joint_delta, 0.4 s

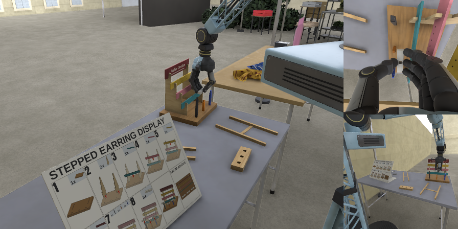R joints 17 74 23 69 -32 42 -21, 879 -50 151, 2 2 -100, 81 58 3, 11, tips 0 -19 175, 30 14 178, 0 15 178, -30 16 177. Torso joints 795. Base. Camera -296 690 662, 81 -39 -44, -43 -90 1

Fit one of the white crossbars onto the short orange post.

R495518492484498491501489t500520491i500489496m500488495r500489496 B500500500
